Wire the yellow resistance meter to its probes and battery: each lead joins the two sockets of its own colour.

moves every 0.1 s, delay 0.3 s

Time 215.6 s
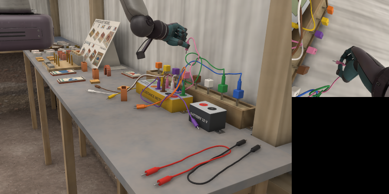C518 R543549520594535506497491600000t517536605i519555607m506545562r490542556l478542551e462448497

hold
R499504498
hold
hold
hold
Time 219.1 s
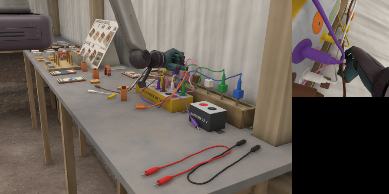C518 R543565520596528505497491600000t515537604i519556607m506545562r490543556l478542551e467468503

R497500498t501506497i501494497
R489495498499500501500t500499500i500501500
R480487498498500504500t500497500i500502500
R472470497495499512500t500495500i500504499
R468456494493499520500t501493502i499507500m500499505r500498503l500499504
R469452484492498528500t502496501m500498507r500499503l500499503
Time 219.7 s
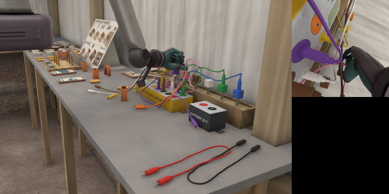C518 R541564520595530505497492600001t515535605i519558608m506545562r490543556l478542551e465465503

R470459472492498533500m500498507r500498506l501498506
R472469460493498536500t502500500m500500506l500500503
R472477453494499537500m500500505l500500503
R473484450494500536500r500500502l500500502
R474489450494500533500r500500502e506464434
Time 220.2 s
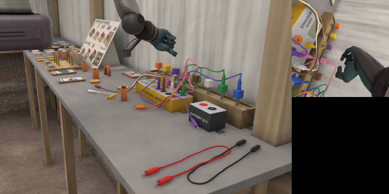C518 R526548512574567503495502600010t517529606i518565608m506543572r490541562l478540556e458432488

R475494450493501532500r500500502e503476453
R474499449493501532500r500500502l501500501e501487473
R472507447492502533500e505498488
R470519444491503533500
R470533445491503531500l500499501
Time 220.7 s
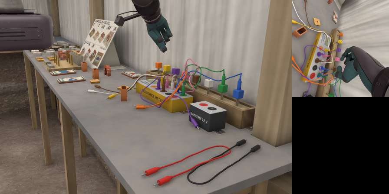C518 R514546492537593496493507599010t517529606i518565608m506543574r490541565l479540559e460417465

R474548451493502526500
R478558461494502522500
R483564472495502518500
R487561481496502515500
R490552488497502512500
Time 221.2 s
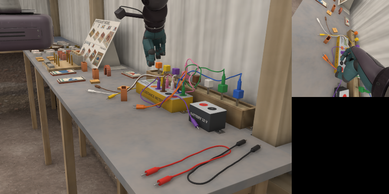C518 R503560473502599485492515599010t517529606i518565608m506543574r490541566l479539560e471427465

R494538492498501509500
R496521495
hold
hold
hold
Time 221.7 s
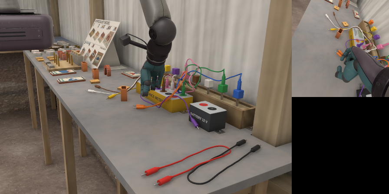C518 R499580468484597481491518598010t517529606i518565608m506543574r490541566l479539560e484445468

hold
R500501500t499490501i498510500
R500502501t497484508i497521511
R499503502t498479515i498525517
R498503502t499479516i499517514
R498503503t501486509
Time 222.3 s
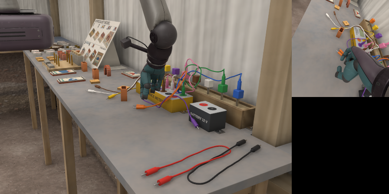C518 R499581468484597481491518598023t516521609i516575612m506543574r490541566l479539560e485446468

R498503504t501494503i500503501
R498504505t499498500
R498504506t500499500
R498503506t499499500
R498502507
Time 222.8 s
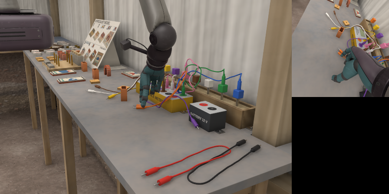C518 R498582469484597481491518598053t516501624i515593625m506543574r490541566l479539560e485447469

R498501506
R498500506
R498499505
R498499505
R498499504
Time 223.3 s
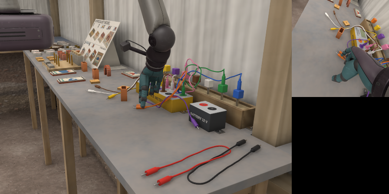C518 R498584472484597481491518598054t515499624i515594625m506543574r490541566l479539560e485447470

R498500504
hold
R499500502
R499504501
R499509500
